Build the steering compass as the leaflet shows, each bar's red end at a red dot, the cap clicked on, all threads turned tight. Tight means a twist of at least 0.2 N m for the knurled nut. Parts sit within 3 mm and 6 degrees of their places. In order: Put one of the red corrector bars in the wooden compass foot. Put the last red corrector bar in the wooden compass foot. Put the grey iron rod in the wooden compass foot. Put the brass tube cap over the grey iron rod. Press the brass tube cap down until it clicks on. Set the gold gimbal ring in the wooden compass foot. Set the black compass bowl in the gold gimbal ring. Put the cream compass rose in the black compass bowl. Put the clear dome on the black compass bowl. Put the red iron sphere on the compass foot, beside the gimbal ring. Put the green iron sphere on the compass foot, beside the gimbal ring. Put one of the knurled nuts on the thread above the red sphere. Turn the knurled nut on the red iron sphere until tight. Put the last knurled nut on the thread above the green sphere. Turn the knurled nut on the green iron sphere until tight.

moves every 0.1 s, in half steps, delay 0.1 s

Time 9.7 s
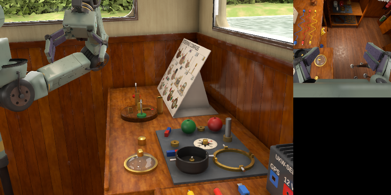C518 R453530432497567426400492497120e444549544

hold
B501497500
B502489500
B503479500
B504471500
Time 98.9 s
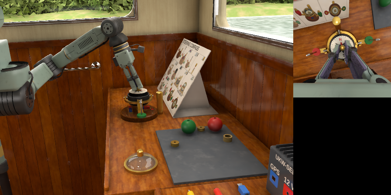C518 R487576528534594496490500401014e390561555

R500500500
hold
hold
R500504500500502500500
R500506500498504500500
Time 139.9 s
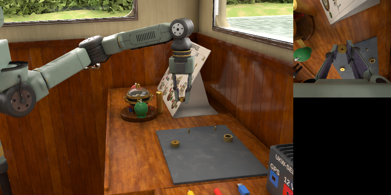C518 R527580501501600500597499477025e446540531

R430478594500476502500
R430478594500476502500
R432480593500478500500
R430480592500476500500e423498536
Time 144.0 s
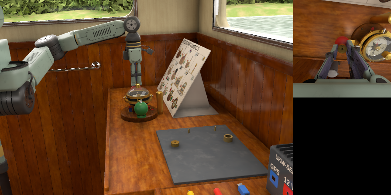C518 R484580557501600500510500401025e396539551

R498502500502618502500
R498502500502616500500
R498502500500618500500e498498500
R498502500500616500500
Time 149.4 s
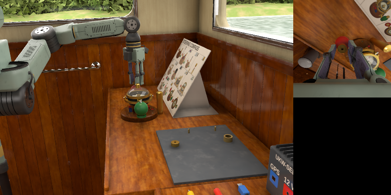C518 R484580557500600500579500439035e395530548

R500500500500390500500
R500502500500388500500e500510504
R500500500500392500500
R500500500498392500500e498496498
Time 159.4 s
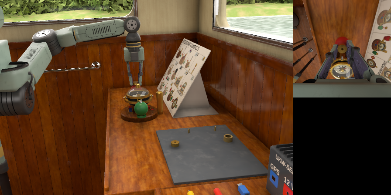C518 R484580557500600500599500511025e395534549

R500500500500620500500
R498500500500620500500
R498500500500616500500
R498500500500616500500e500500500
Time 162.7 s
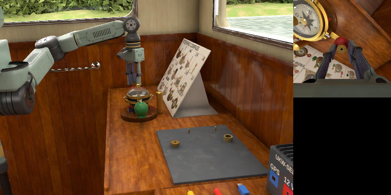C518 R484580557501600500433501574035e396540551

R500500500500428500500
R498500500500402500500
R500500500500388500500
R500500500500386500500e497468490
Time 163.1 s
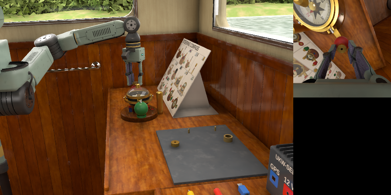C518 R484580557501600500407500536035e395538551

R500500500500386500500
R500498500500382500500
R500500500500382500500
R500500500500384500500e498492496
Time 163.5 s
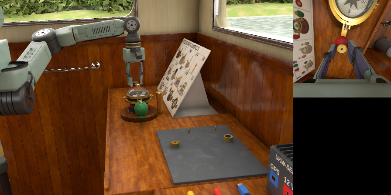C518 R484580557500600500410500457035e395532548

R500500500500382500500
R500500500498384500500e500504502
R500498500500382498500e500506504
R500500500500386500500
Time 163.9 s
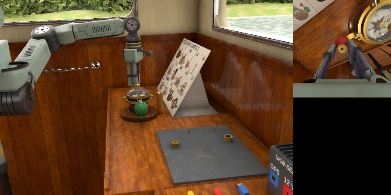C518 R484580557500600500462500408035e395530548

R500500500500382500500e500500500
R500500500500382500500e500500500
R500502500500382500500e500506502
R500500500500384500500e500502500
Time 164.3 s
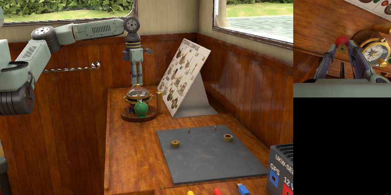C518 R484580557500600500542500409035e395530548

R500500498500384500500
R500498500500384500500e500502500
R500498500500384500500
R500502500500384500500e500504502
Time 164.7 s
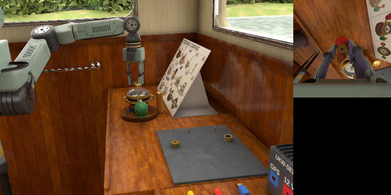C518 R484580557500600500598500480035e395530548

R500500500500388500500e500506504
R500500500500402500500
R500500500500426500500
R500500500500462500500
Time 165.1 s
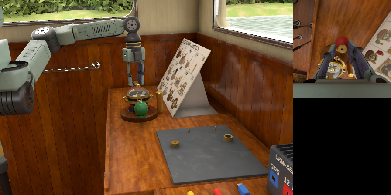C518 R484580557500600500584500554035e395530548

R500500500500486500500
hold
hold
R500500500500502500481
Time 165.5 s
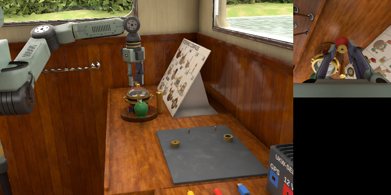C518 R484580557500600500573500568035e395529547

hold
hold
hold
hold
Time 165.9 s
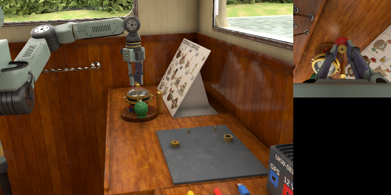C518 R484580557500600500574500567026e395529547

hold
R500500500500512500500
R500500500500540500500
R500500500500572500500
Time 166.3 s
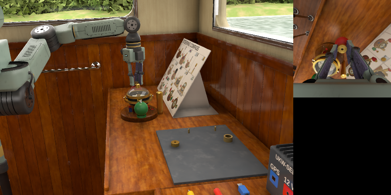C518 R484580557500600500578500563025e395529547

R500500500500596500500
R500500500500612500500
R500500500500616500500
R500500500500618500500e505534510
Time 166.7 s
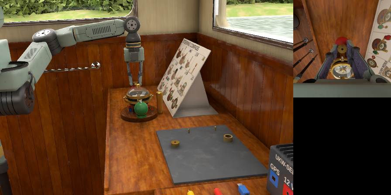C518 R484580557500600500600500499025e395533549

R500500500500618500500
R500500500500618500500
R498500500500616500500
R498500500500616500500e498496500
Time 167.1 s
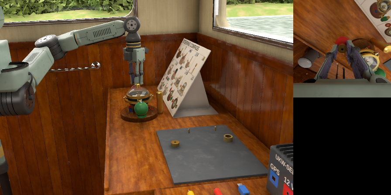C518 R484580557500600500566500425025e396539551

R498500500500618500500
R498500500500616500500
R498500500500618500500e500494498
R498500500500618500500
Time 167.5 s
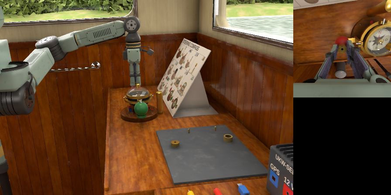C518 R484580557501600500489500401025e396541551

R498500500502616500500
R498500500502616500500e500498500
R498500500502616500500e498484496
R498500500502616500500
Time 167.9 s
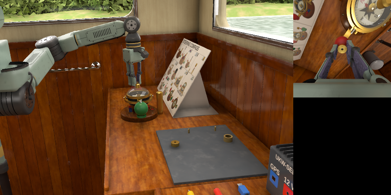C518 R484580557501600500419500441025e396540551

R498500502502616500500
R498500502500616500500e498492498
R498500502500618500500
R498500502502612500500
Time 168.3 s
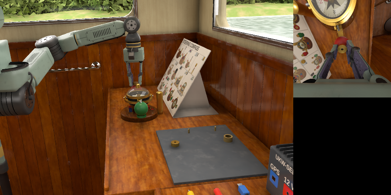C518 R484580557501600500402501520025e396540551

R498500502502598500500e502506502
R498500502502574500500e496484496
R500500502500540500500
hold
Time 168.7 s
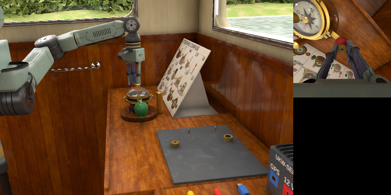C518 R484580557501600500432500573025e396539551

hold
R498500502502504500500
R498500502502506500500
R500500502500508500500
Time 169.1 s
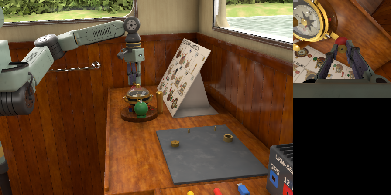C518 R484580557501600500434500575025e396539551

R500500502500508500500
hold
hold
R498500502500500500511
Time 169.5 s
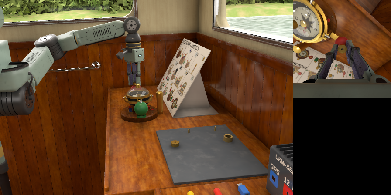C518 R484580557501600500437500578025e396539551

hold
hold
hold
R502500500
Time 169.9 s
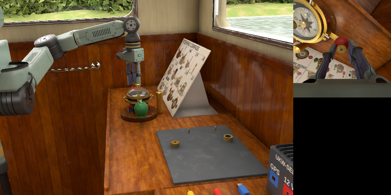C518 R484580557501600500437500578036e395539551

hold
hold
hold
R500492500500500500506
R500480500
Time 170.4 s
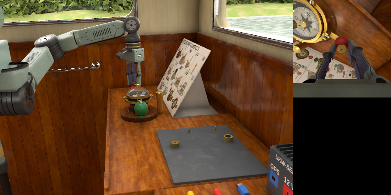C518 R484580557500600500437500578036e396539551

R500456498
R500434498
R500410498500498500500
R503402492500492498500
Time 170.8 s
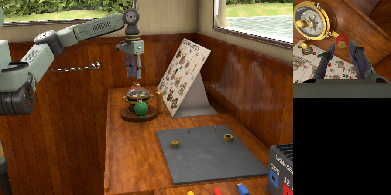C518 R484572557501600500437501578042e397535550

R513412467495470492500
R521436440489446483500e489462485
R527478418486426475500
R530512406484416473500e457506506
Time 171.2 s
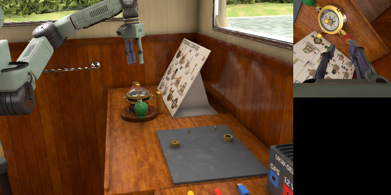C518 R487554549509600497420509559042e398527546

R533536400482410470500e466538519
R534542403482408470500e478548522
R532540404483410468500e481524510
R532540402483410468500e486490495
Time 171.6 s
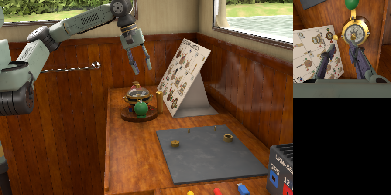C518 R494560530531595500405531499042e392531548

R530538404482414472500
R528538410482418476500e533474487
R528540412481418482500e579506497
R528540408479414488500e621534498
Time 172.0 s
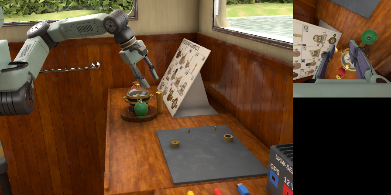C518 R500568511545588514431544443042e393526546

R528540406476412498500e646534482
R528540404474410504500e644506458
R528540404471408508500e630484439
R526540404471410512500e616484432
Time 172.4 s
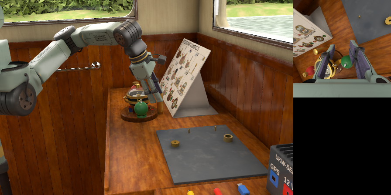C518 R507576491533591524480531407042e420531543

R526540404469412511500
R526540402469410511500
R526540404469410511500
R526540402469410511500
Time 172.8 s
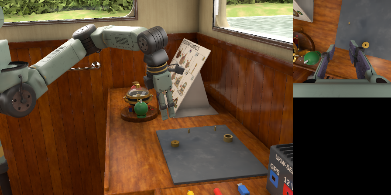C518 R512585471511598518539512409042e442529529

R525538414471422510500
R520534429477436506500
R512528455484458503500
R506520480492482501500
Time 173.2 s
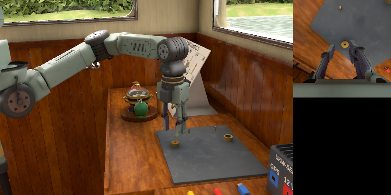C518 R517592455500600503580502440042e455534519

R502512498
hold
R500500500500500498500
hold
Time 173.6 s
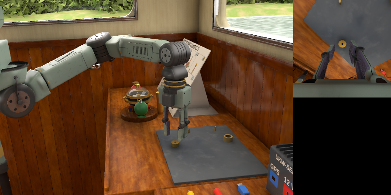C518 R518594454499600500582501443042e456536519

hold
R500504502
R502510502
R502520502
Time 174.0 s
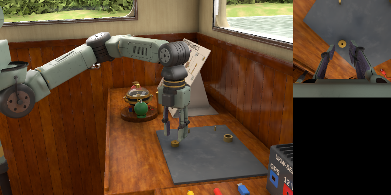C518 R518595454500600500582500443042e456536519

R502528502498500500500
R500530500
R500524500
R500516500
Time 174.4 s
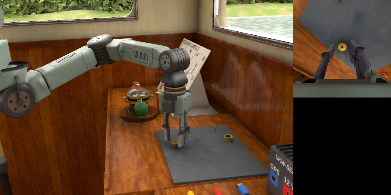C518 R518599454500600500582500443042e456538520

R500510500
hold
hold
hold
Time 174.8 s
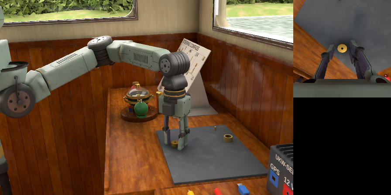C518 R518602454500600500582500443042e456539520

R500500500500500500474
hold
hold
hold
hold
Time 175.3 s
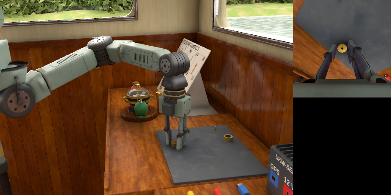C518 R518602454500600500582500443028e456539520

hold
hold
hold
hold
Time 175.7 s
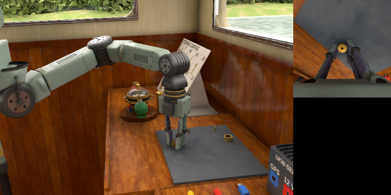C518 R518602454500600500582500443025e456539520

hold
R500492500
R500482502
R493464513500492500500
R486450525500484500500
R476452542500476500500e463478529
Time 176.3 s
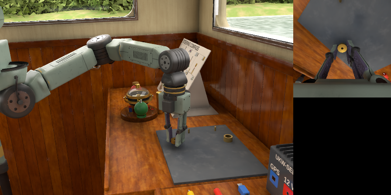C518 R518598455500600500583500444025e455537521

R469460554500468500500
R465466561500464502500e450488542
R463464561500464502500e454504544
R463466561502464502500e454506542
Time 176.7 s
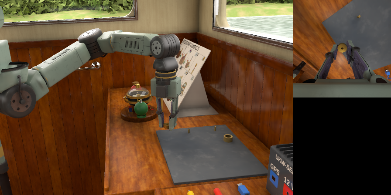C518 R512589465500600499593499463025e446533528

R465468563502462502500
R465466563500462500500
R465464561500464500500
R465464561500464500500
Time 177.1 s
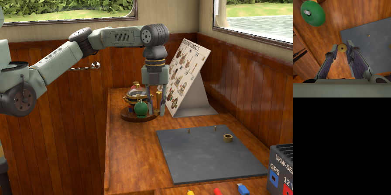C518 R504582478500600500599500489025e435532536

R465466561500462502500
R465466561500464502500
R465468561502464502500
R470480550502470500500
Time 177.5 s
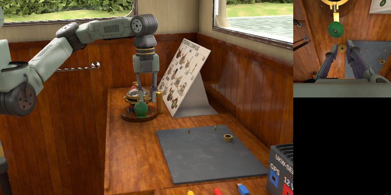C518 R496575490500600499599500515025e422527540

R477494538500476500500
R488506523
R497510510
R500510500
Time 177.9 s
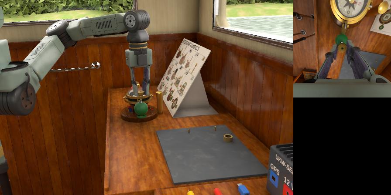C518 R491573498501600500595500532025e413525543

hold
hold
hold
hold
R500504500e504508502
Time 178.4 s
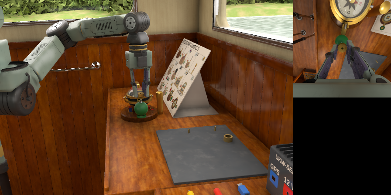C518 R491574498500600500595500531025e413526543

R500508500
R500510500
R500508500500498500500
R498508500
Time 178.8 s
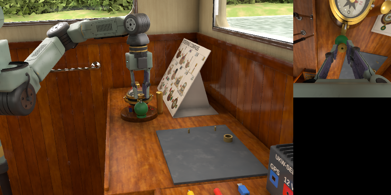C518 R491576498500600500595500531025e413527543

R498510500
R500510500
R500510500
R500508500
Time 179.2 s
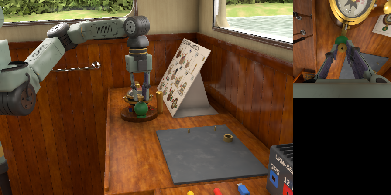C518 R491578498500600500595500532025e413528544

R500506500
hold
hold
R500502500500532500500
